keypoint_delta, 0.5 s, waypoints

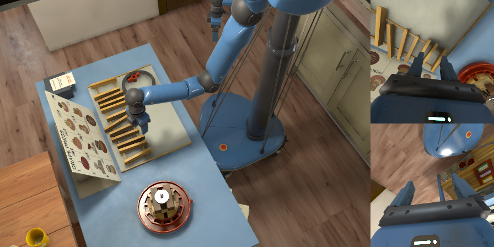R 131 1466 1423, 0 100 0, -7 0 -100, 94. L -219 1420 822, -1 100 -1, 72 0 -70, 43. Base. Camera 2355, -2 86 51, 100 2 0

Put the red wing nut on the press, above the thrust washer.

R500500500 L458548673503500504499499500 B500500500
